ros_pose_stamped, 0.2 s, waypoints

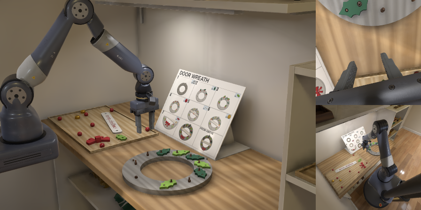R 505 -135 893, 0 0 -100, -99 -13 0, 53. Base. Camera -244 -1414 1460, 51 80 -30, 84 -54 -3
pose: {position: {x: 0.5054, y: -0.1353, z: 0.8928}, orientation: {x: 0.751, y: -0.661, z: 0.000, w: 0.002}}
gripper: {position: 0.0529}
base: {forward: 0.0000, left: 0.0000, turn_left: 0.000}

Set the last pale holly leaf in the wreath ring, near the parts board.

pose: {position: {x: 0.4919, y: -0.0747, z: 0.8912}, orientation: {x: 0.745, y: -0.667, z: 0.000, w: 0.003}}
